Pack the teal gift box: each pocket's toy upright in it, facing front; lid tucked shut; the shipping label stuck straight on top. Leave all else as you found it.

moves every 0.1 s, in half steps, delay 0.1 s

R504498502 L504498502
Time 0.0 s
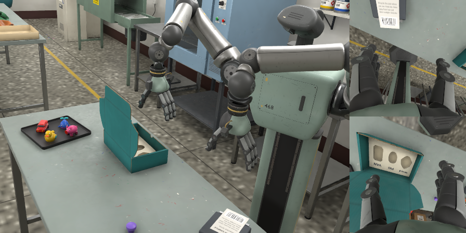C525 R494646569501600499582499443126t500425645i523574647m500574647r477574647e519555638 L555644487501600500418500557126t500576645i523426647m500426647r477426647e629556478

B499499501
B495496504
R502498501 B490491509
B485487513
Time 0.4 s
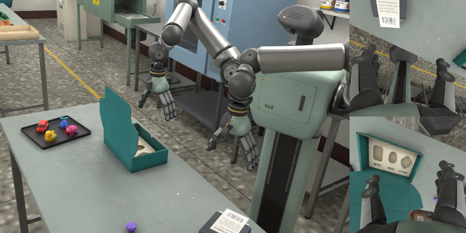C525 R494646569501600500582499443126t500425645i523574647m500574647r477574647e519556639 L555644487501600500417500556126t500576645i523426647m500426647r477426647e629555479

B480483517
B476479521
B472475525
L503500499 B468472529
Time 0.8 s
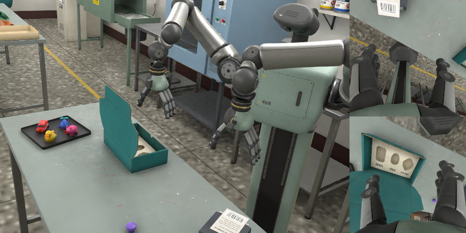C525 R493646574501600499586499448126t500425645i523574647m500574647r477574647e515556644 L559644496501600500414500551126t500576645i523426647m500426647r477426647e633555491

B465468532
B461464536
B458462538
B455460541
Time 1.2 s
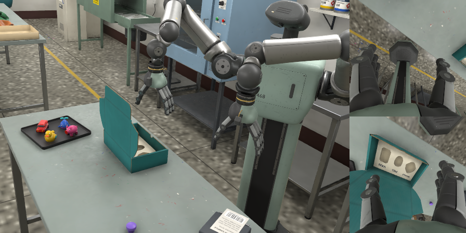C525 R491646581501600500590499457126t500425645i523574647m500574647r477574647e506556653 L565644510501600500409500542126t500576645i523426647m500426647r477426647e639556511

B453457543
B451455545
B450454546
B448452548
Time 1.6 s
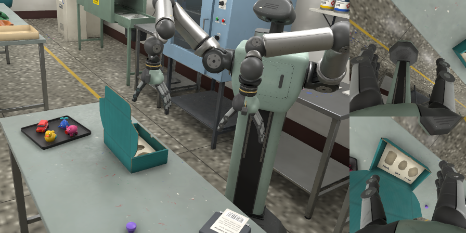C525 R488646591501600500595499470126t500425645i523574647m500574647r477574647e493556663 L571644530501600500405500530126t500576645i523426647m500426647r477426647e643556540

B448452548
B447452548
B447451548
B447451548
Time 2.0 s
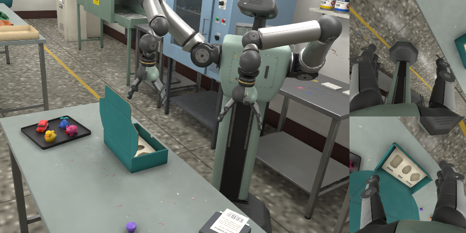C525 R482646600501600500599499484126t500425645i523574647m500574647r477574647e477555672 L574644553501600500401500515126t500576645i523426647m500426647r477426647e644556573

B448452548
B450454546
B452455544
B454458542
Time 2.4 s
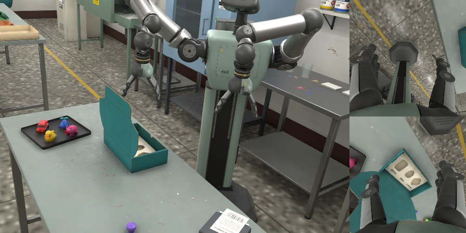C525 R476646609501600500600499499126t500425645i523574647m500574647r477574647e460555679 L573644575501600500400501501126t500576645i523426647m500426647r477426647e640556606

B455460541
B459463538
B462466534
B465469531
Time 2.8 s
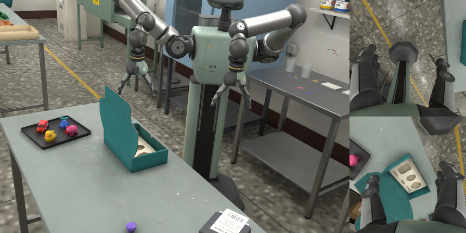C525 R470646615501600500599499511126t500425645i523574647m500574647r477574647e445555683 L570644593500600500401500489126t500576645i523426647m500426647r477426647e633556633

B469473528
B474477524
B478480520
B482484516
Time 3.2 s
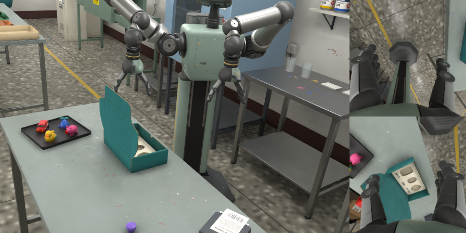C525 R465646619501600500598499519126t500425645i523574647m500574647r477574647e435555685 L567644605501600500402501481126t500576645i523426647m500426647r477426647e625556651

B487489511
L501498503 B492493507
hold
hold
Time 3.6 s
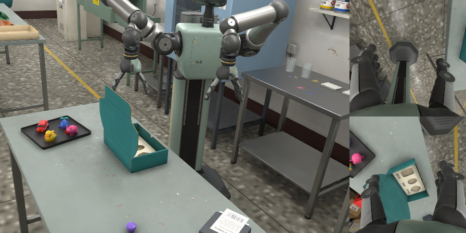C525 R463646621501600500598499522126t500425645i523574647m500574647r477574647e430555685 L565644610500600500403501478126t500576645i523426647m500426647r477426647e622556659

hold
hold
hold
R449496502506472496500t500501500i500499500m500499500r500499500 Lt500498500i500501500m500502500r500502500
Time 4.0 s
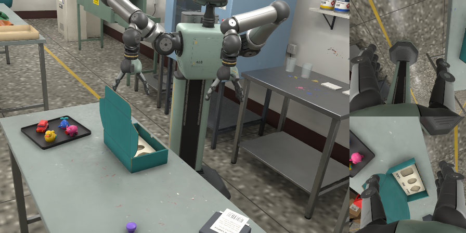C525 R463646620501600500598499522126t500425645i523574647m500574647r477574647e430555685 L566644609500600501403500478126t500576645i523426647m500426647r477426647e622556659

R401496497515442491500t500505500i500495500m500495500r500495500e512486498 Lt500495500i500505500m500505500r500505500
R384500492516428487500t500508500i500492500m500492500r500492500e530470480 Lt500492500i500508500m500508500r500508500
R389502489514422487500t500510500i500490500m500490500r500490500e540468456 Lt500490500i500510500m500510500r500510500
R399504487513420484500t500510500i500490500m500490500r500490500e543478436 Lt500490500i500511500m500510500r500510500
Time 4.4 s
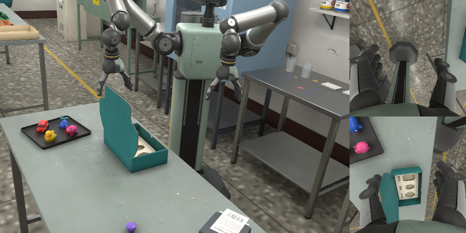C525 R443647619506599511579488560119t500431645i523567647m500567647r477567647e432552685 L565644610501600500403501478119t500570645i523432647m500433647r477433647e621555659

R405508483511416479500t500508500i500489500m500489500r500489500 Lt500491500i500511500m500511500r500511500
R415514481508414477500t500507499i500489499m500489499r500489499 Lt500493500i500511500m500511500r500511500
R426518479504414476500t500506499i500489499m500489499r500489499e533520408 Lt500494500i500511500m500511500r500511500
R439522480502416475500t500506500i500489500m500489500r500489500e521536415 Lt500494500i500511500m500511500r500511500
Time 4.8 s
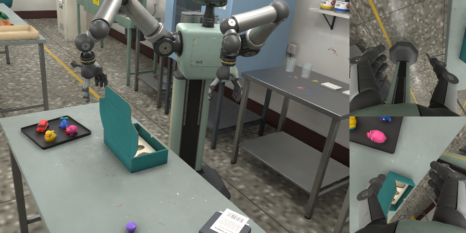C525 R423650615512596525526473593097t500440645i523554647m500554647r477554647e442550668 L565644610500600500403500478096t500560646i523446647m500446647r477446647e622555659

R450528481498416473500t500507499i500489500m500489500r500489500 Lt500493500i500511500m500511500r500511500
R457532484494416473500t500508499i500489500m500489500r500489500 L503498503t500492499i500511500m500511500r500511500
R464534487489416476500t500509500i500495500m500495500r500495500 Lt500491499i500512500m500512500r500512500
R471538492485416478500t500510500i500495500m500495500r500495500 Lt500490500i500512500m500512500r500512500
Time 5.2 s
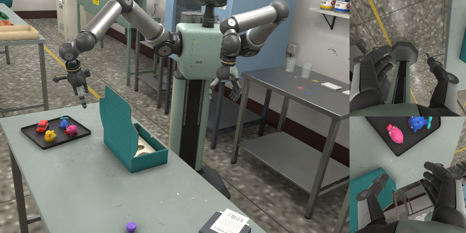C525 R411657611514594531461477589077t500447645i523542646m500542646r477542646e447557652 L566644609500600500403501478077t500553645i523458647m500458647r477458647e622555659

R474542500485416480500t500510500 Lt500490500i500512500m500512500r500512500
R476544509480418485500t500506500i500499500m500499500r500499500 Lt500490500i500512500m500512500r500512500
R477546518476416490500t500505500i500495500m500495500r500495500 Lt500490500i500506500m500506500r500506500
R475546533474416495500t500501500i500499500m500499500r500499500 Lt500490500i500506500m500506500r500506500
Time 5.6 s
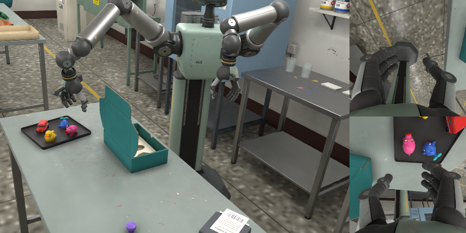C525 R405667611509596525413495549065t500456645i523539646m500539646r477539646e446559651 L566644609500600501403501478053t500542645i523472647m500472647r477472647e622555659

R472546549472416499500t500503500i500499500m500499500r500499500 Lt500489500
R465544567471418503500t500508500i500497500m500497500r500497500e472480564 Lt500488500
R458542578471422507500t500519497i500491499m500491499r500491499 Lt500497499i500503499m500503499r500503499
R472526555482452507500t500501500i500501500m500501500r500501500 Lt500488497i500507498m500507498r500507498
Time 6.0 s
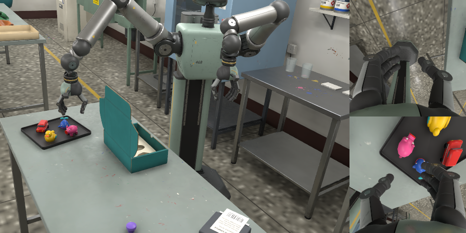C525 R398678622499600505401500487058t500460645i523536646m500536646r477536646e441554662 L566644610500600501403500478037t500531645i523476647m500476647r477476647e622556659

R491508522494484504500t500498500i500502500m500502500r500502500 Lt500498500i500500499m500500499r500500499
Rt500493501i500505501m500505501r500505501 Lt500497500i500499500m500499500r500499500
Lt500499501i500496501m500496501r500496501
R504496502500500500500 Li500498501m500498501r500498501
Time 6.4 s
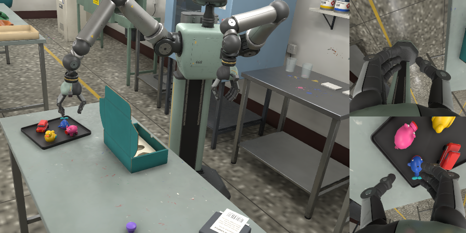C525 R396680626496600499404496473057t500462645i523537647m500537647r477537647e439553668 L566644609500600501403501478032t500527645i523478646m500478646r477478646e622556659

hold
R500498504
R501498503 L501496507
hold
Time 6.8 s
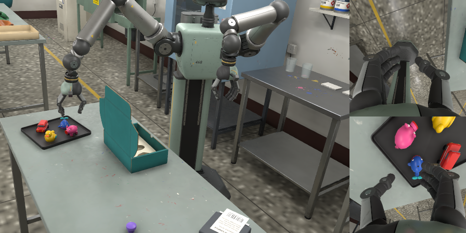C525 R396680626496600499404496473059t500461645i523537647m500537647r477537647e439552668 L566644610500600500403501478032t500526645i523476647m500476647r477476647e622556659

hold
L503498503
hold
Rt500508500i500509500m500509500r500509500
Rt500519501i500519499m500519499r500519499
Rt500519501m500518499
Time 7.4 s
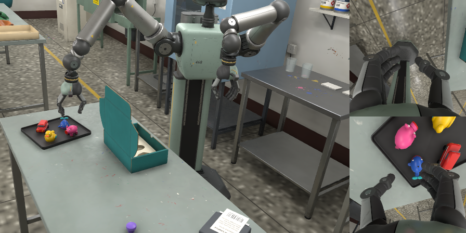C525 R396680626496600499404496473059t500462645i523539647m500539647r477539647e439552668 L566644610500600500403501478032t500525645i523476647m500476647r477476647e622555659

Rt500519500i500514499m500514499r500514499
Rt500513499i500509500m500509500r500509500
Rt500509499i500507500m500507500r500507500
Ri500506500m500507500r500506500
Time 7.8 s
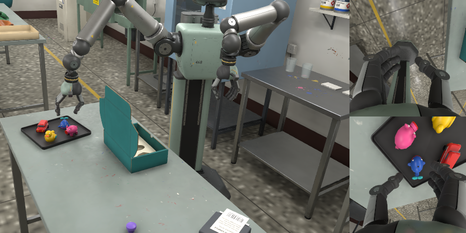C525 R396680626496600499404496473058t500482646i523557646m500557646r477557646e439552668 L566644610500600500403501478032t500525645i523476647m500476647r477476647e622555659

Ri500506500r500506500
Ri500506500r500506500
Rm500501500
hold
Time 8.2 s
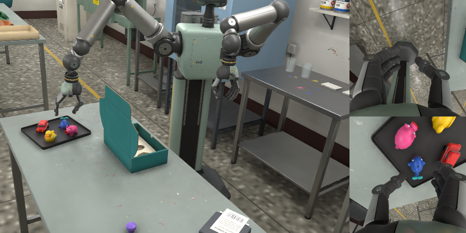C525 R396680626496600499404496473059t500487645i523565647m500564647r477565647e439552668 L566644610500600500403501478032t500525645i523476647m500476647r477476647e622555659

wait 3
R500496504
hold
R503496503
hold
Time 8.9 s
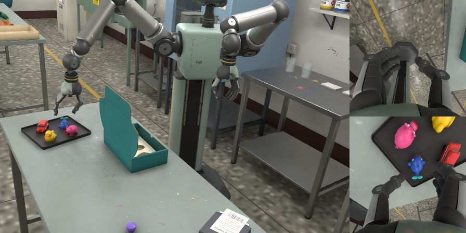C525 R396680626496600499404496473060t500487645i523567647m500564647r477567647e439552668 L566644610500600500403501478032t500525645i523476647m500476647r477476647e622555659

hold
R493516517500502500500t500501499
R486536529500504500500
R488552523
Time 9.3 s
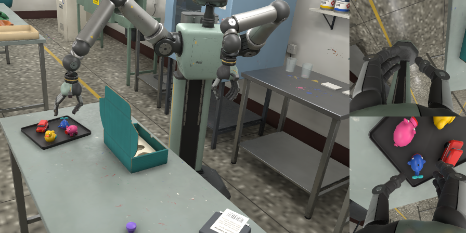C525 R395683628496600500403496474059t500487645i523567647m500564647r477567647e439553668 L566644610500600500403500478032t500525645i523476647m500476647r477476647e622555659

R495560511
R500554504
R501540503
R503518503
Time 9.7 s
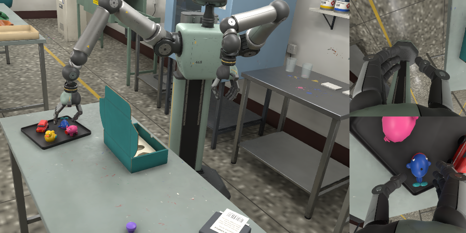C525 R393695630497600500403497475058t500488644i523567647m500564647r477567647e433561666 L565644610500600500403501478032t500525645i523476647m500476647r477476647e622555659

R503504503
hold
hold
R503498499
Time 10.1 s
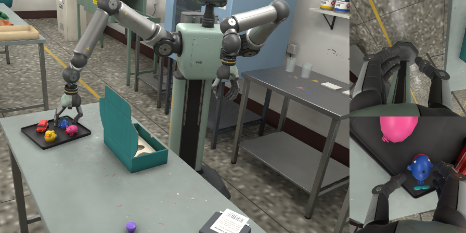C525 R394697630496600499403496475058t500488644i523567647m500564647r477567647e432562665 L566643610500600500403500478032t500525645i523476647m500476647r477476647e622555659

R502498496
hold
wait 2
Rt500509496m500495501
hold
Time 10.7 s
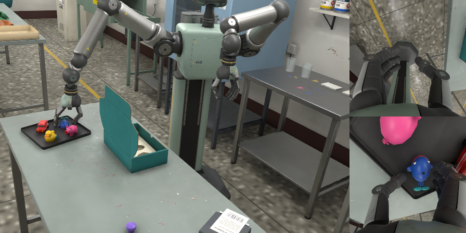C525 R394697630496600500403496475058t500488644i523567647m500564647r477567647e432563665 L566644610500600500403501478032t500525645i523476647m500476647r477476647e622555659

Rt500509496m500495501
Rt500508495m500496500
Rt500508495m500495501
Rt500508495
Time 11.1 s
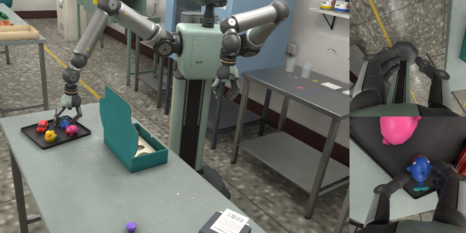C525 R394697630496600499403496475048t500496640i523567647m500561647r477567647e432563665 L566644610500600500403501478032t500525645i523476647m500476647r477476647e622555659

Rt500509494
hold
Rt500507496
Rt500505498
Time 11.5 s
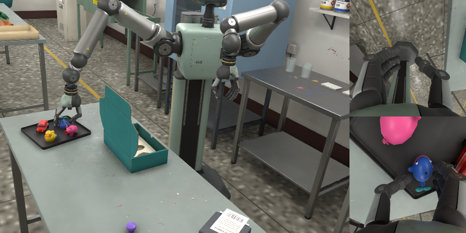C525 R394697630496600499403496475046t500501637i523567647m500564647r477567647e432563665 L566644610500600500403501478032t500525645i523476647m500476647r477476647e622555659

hold
hold
R503466503
R503434503
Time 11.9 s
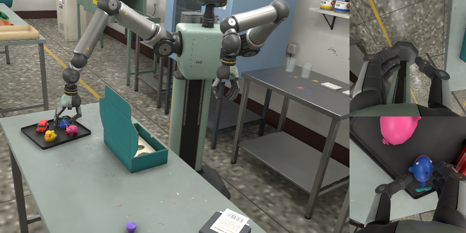C525 R394697630496600499403496475046t500501638i523567647m500564647r477567647e432563665 L566644610500600500403501478032t500525645i523476647m500476647r477476647e622555659

R504420502
R504428502
R501456503
R499486502
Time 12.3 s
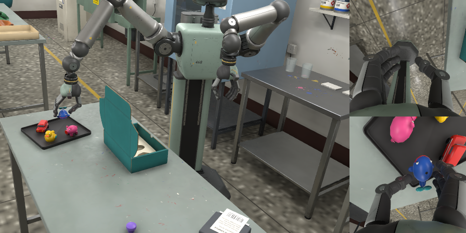C525 R394682630496600499403496475046t500501638i523567647m500564647r477567647e438553669 L566643610500600500403500478032t500525645i523476647m500476647r477476647e622555659

hold
hold
R503494519503538499500
R504488532505576498500
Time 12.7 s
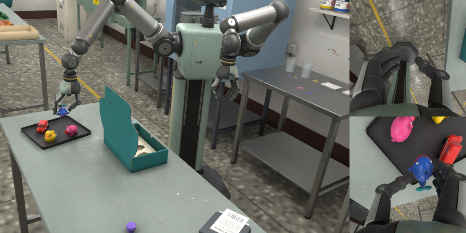C525 R393681629496600500403496475046t500501638i523567647m500564647r477567647e439552669 L565644610501600501403501478032t500525645i523476647m500476647r477476647e622555659

R509486534505588498500
R516484529506586501500
R525480522508586501500
R533476514507586503500
